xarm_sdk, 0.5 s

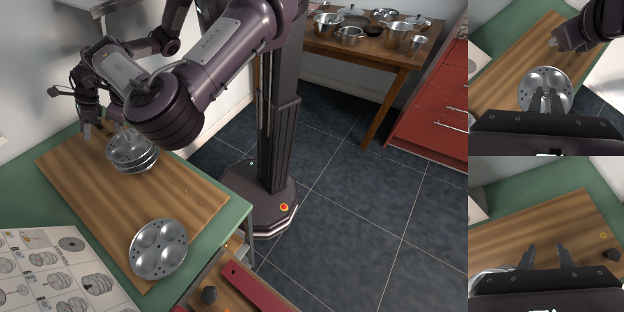R 615 -160 947, 53 7 -84, 12 -99 0, 42. L 480 -42 1004, 45 -28 -85, -53 -85 0, 15. Base. Camera 356 617 1460, -23 -59 -77, -88 46 -9
right.set_servo_cartesian([614.7, -159.7, 946.7, -179.7, -32.6, 6.7])
right.set_gripper_position(326)
left.set_servo_cartesian([480.2, -41.7, 1003.9, 179.8, -31.8, -31.9])
left.set_gripper_position(117)
base.move(0.0, 0.0, 0.0)

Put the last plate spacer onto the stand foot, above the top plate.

right.set_servo_cartesian([614.4, -159.1, 947.0, -179.7, -32.6, 6.7])
left.set_servo_cartesian([483.5, -49.7, 996.3, 179.8, -32.1, -33.5])
left.set_gripper_position(71)
base.move(0.0, 0.1, 0.0)
